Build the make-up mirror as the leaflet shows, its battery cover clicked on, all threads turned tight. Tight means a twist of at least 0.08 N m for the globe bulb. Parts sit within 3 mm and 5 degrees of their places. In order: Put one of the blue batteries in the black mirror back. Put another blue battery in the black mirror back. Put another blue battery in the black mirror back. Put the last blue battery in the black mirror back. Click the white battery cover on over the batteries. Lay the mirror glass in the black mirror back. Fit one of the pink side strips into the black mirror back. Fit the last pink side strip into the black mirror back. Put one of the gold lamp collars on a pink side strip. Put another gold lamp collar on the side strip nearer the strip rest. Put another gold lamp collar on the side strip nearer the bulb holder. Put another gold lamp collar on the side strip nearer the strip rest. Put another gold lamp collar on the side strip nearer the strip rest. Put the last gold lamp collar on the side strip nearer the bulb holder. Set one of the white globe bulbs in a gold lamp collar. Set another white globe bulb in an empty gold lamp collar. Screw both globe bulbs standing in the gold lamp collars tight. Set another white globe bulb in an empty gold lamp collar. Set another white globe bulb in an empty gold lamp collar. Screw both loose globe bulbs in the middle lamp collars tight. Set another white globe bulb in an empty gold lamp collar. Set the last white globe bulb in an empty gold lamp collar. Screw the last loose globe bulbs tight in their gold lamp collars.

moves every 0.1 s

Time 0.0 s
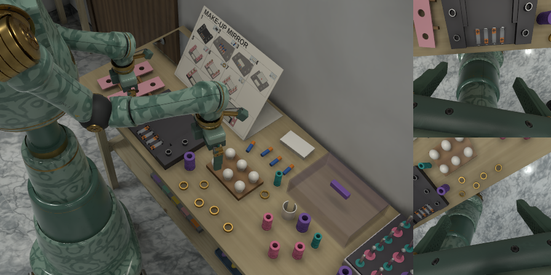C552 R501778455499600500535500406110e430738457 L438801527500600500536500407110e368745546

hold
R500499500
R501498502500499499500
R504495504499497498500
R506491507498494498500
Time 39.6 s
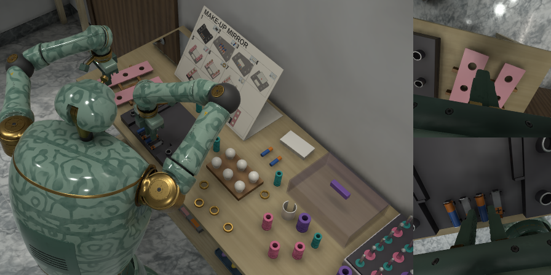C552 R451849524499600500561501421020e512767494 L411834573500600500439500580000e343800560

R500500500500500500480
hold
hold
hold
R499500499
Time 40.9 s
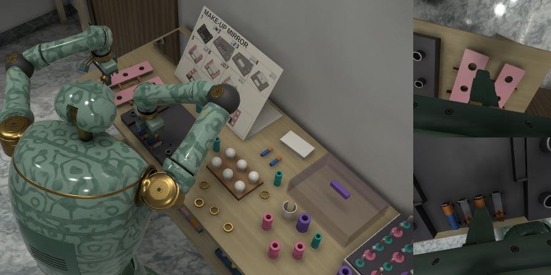C552 R451851524499600500561500421000e512768494 L411834573500600500439500580000e343801560

R500470500e502484490
R503457498500500500510e503478485
R520462496500500499508e515483478
R538474495500500500511
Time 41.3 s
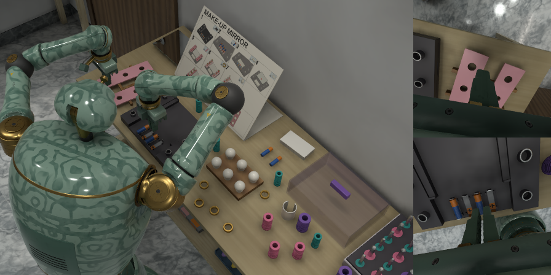C552 R457836524500600500561500421007e514761488 L411834573500600500439500580000e343800560

R549486494
R553496492500499500506
R554500494
R555500493499499499506
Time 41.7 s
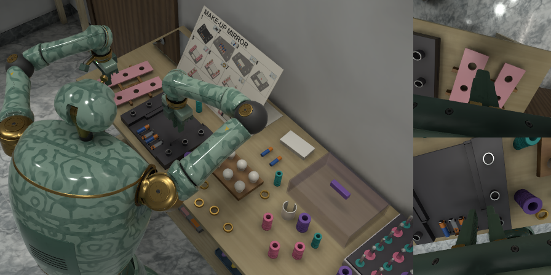C552 R476834521499600501562501421017e529764474 L411834573500600500439500580000e343800560

R555500493
R555500493500500499503
R555500493
R555499493500499499500
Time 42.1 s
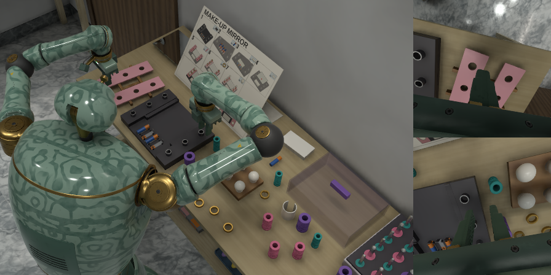C552 R501834518499600500562501421026e539770459 L411834573500600500439500580000e343800560

R555499493
R556500493
R555500493
R555500494
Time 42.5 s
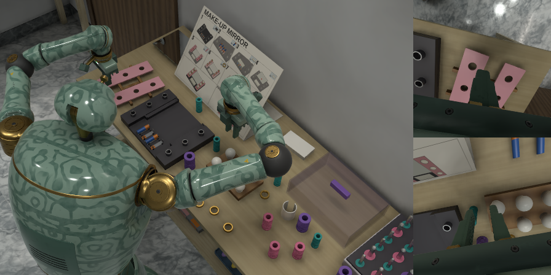C552 R524834515499600500563501422026e544776447 L411834573500600500439500580000e343800560

R555500494500499499500
R555500493
R555500493
R552499494
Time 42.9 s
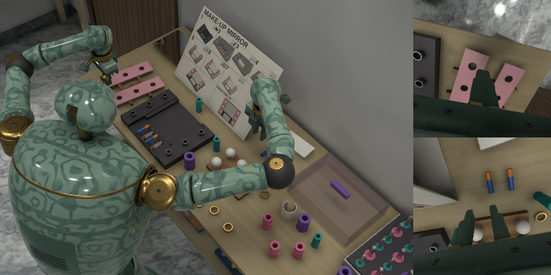C552 R546834512499600500563501422026e546780440 L411834573500600501439499580000e343800560

R533499496
R513499498
hold
hold
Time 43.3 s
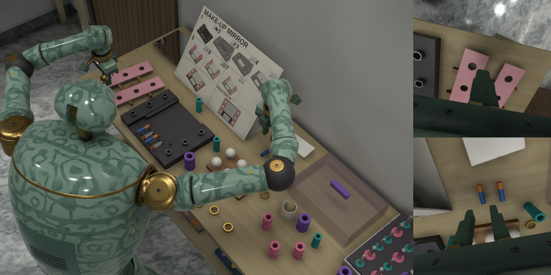C552 R552834512500600500563500423026e547781439 L411834573500600500439500580000e343800560

R501520502500500499500
R501541503
R501549502
R500544500
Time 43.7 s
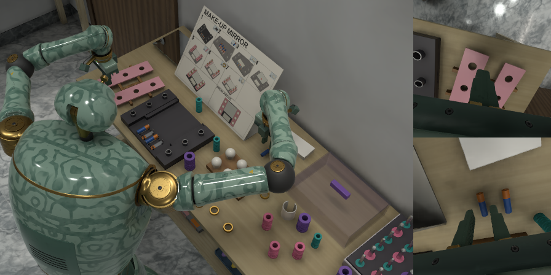C552 R553849513500600500563500423026e547786441 L411834573500600500439499580000e343800560

R499532499
R499520499
R500509500
hold
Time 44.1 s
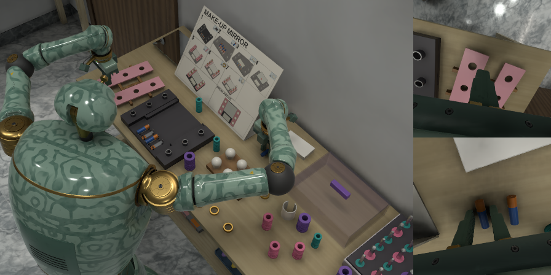C552 R553857512500600500563500423026e548790441 L411834573500600501439499580000e343800560

R499499500500500500500
R499499500500500500474
hold
hold
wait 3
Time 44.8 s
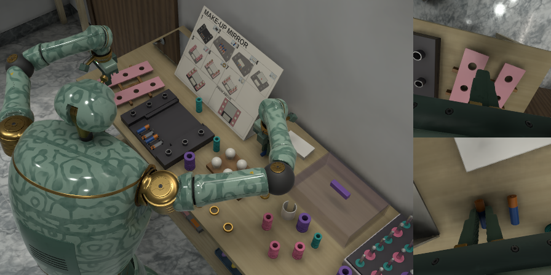C552 R552857513500600500563500423013e548790441 L411834573500600500439499580000e343800560

R500486499
R500472499
R497456500
R492450500500497500500e498480500
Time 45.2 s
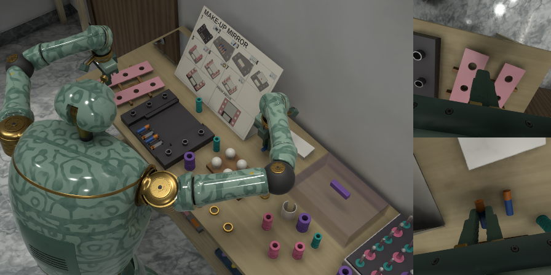C552 R552847512500600500563500422013e547787440 L411834573500600500439499580000e343800560

R479457501500482500500e497482500
R463471502500465500500
R451486502501453500500
R444495502502448500500
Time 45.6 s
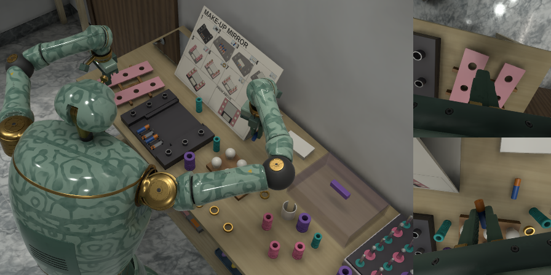C552 R539834513501600502589500455013e547782441 L411834573500600501439499580000e343800560

R441500503502446500500
R440500503501446500500
R441500503501446500500
R441500503502446501500
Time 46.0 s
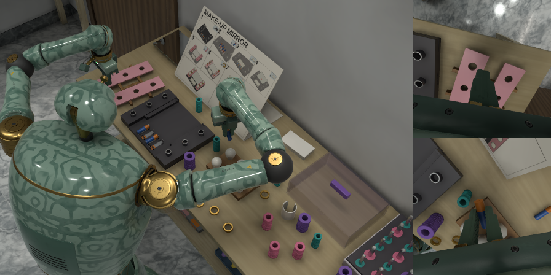C552 R515834515499600504595499530013e546782447 L411834573500600500439499580000e343800560

R440500502501447502500e494498528
R439500502501447502500
R440500502500447502500
R440500501500446503500
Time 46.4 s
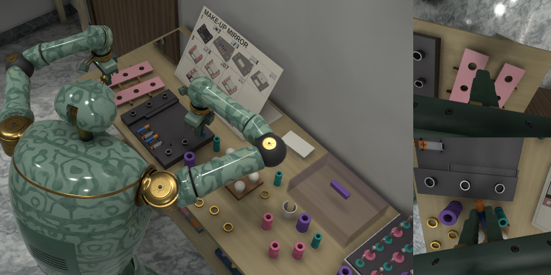C552 R490834516495600503548500588013e542782461 L411834573500600501439499580000e343800560

R440500501500446503500
R440500501500446503500
R442502502499445503500
R447506502500447503500
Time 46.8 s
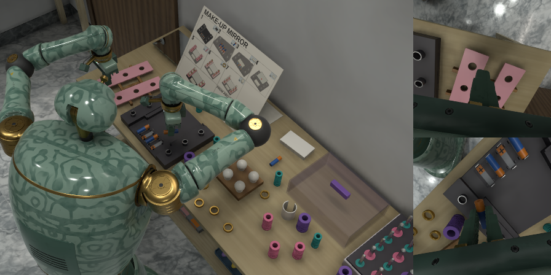C552 R466834517492600496473501596013e532785481 L411834573500600501439499580000e343800560

R459516501500461502500
R472522500500479502500
R486517499500492501500
hold
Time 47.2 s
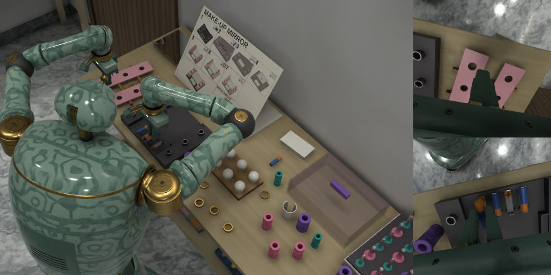C552 R454841517492599493439501579013e524792491 L411834573500600500439499580000e343800560

hold
R500500499
R500502500
R502513501501501500500
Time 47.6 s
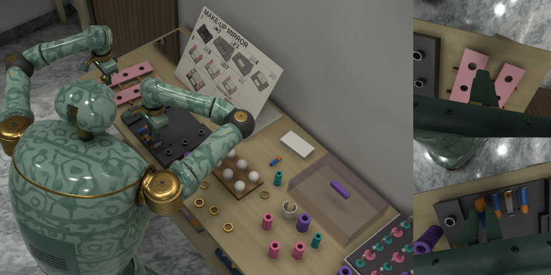C552 R454842517491599493439500579013e524793491 L411834573500600500439499580000e343800560

R504523502502501499500
R504523501
R502515500
R500507499
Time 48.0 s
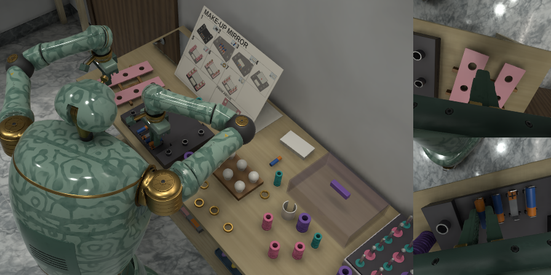C552 R455850518492600495440500580013e525799491 L411834573500600500439500580000e343800560

R500502500
R502500501
R504500502
R503499502
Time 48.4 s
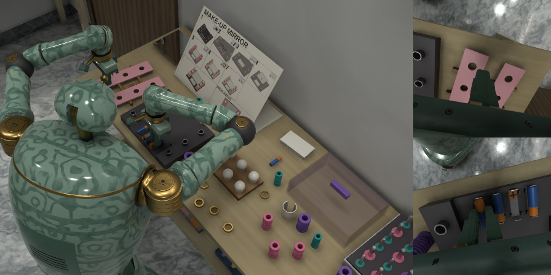C552 R456851518492600495440500580013e525799490 L411834573500600500439500580000e343800560

R501499501501500499500
R501502501504500495500
R501504500507500491500
R500505500506500493500
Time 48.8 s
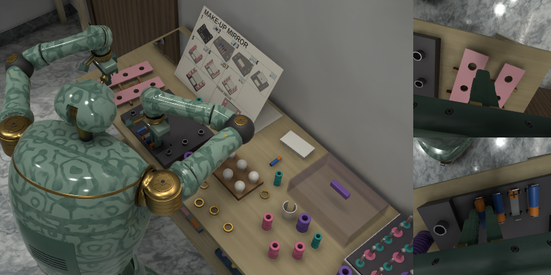C552 R456852518498600499439500580013e524798492 L411834573500600501439499580000e343800560

R500506500
R500508500
R500508500
R500506500
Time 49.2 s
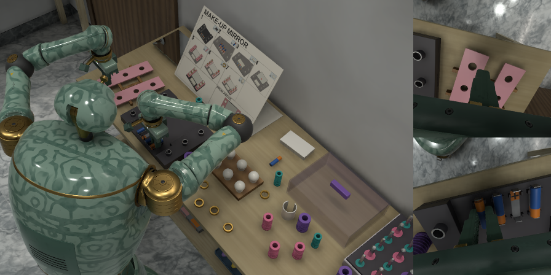C552 R456853518501600502439499580013e523798492 L411834573500600500439499580000e343800560

hold
hold
R500499499
R500493499
R500487499
